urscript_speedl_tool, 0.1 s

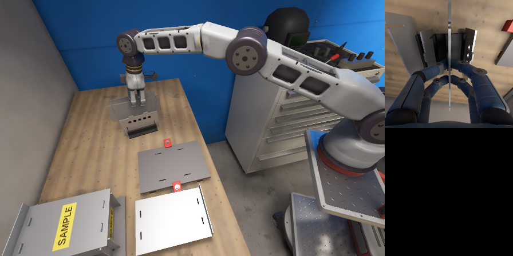R -241 480 629, -15 99 -3, 40 3 -92, 0, tips 18 -5 146, 18 8 146, -18 7 146, -18 -5 145. Base. Camera 606, 0 71 70, 100 0 0

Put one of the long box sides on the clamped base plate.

speedl(in_tool([-0.037, -0.002, -0.233, 0.08, -0.11, 0.03]), a=5)
rq_move(254)
set_thumb([0.000, 0.000, 0.000])
set_index([0.000, 0.000, 0.000])
set_middle([0.000, 0.000, 0.000])
set_ring([0.000, 0.000, 0.000])
set_base([0.000, 0.000, 0.00])
